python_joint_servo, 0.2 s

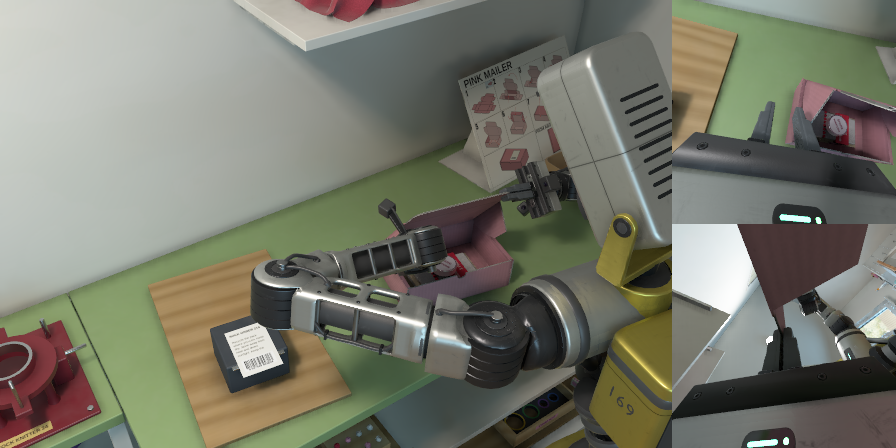R joints 56 44 -70 73 -3 77 34, 465 -104 232, -17 95 27, -79 4 -62, 2. L joints 93 53 -106 133 -147 75 93, 465 167 171, 74 -2 -67, 0 -100 3, 26. Torso joints 409. Base. Camera -439 636 1060, 72 -29 -63, -39 -92 -2
right.servo_j([0.970, 0.762, -1.215, 1.278, -0.050, 1.343, 0.599])
right.gripper.move(0.002)
left.servo_j([1.624, 0.918, -1.844, 2.319, -2.564, 1.302, 1.631])
left.gripper.move(0.026)
torso.move(0.409)
base.move(0.000, 0.000, 0.000)

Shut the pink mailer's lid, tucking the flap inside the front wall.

right.servo_j([0.970, 0.760, -1.217, 1.273, -0.051, 1.345, 0.602])
right.gripper.move(0.000)
left.servo_j([1.654, 1.006, -1.833, 2.223, -2.466, 1.169, 1.480])
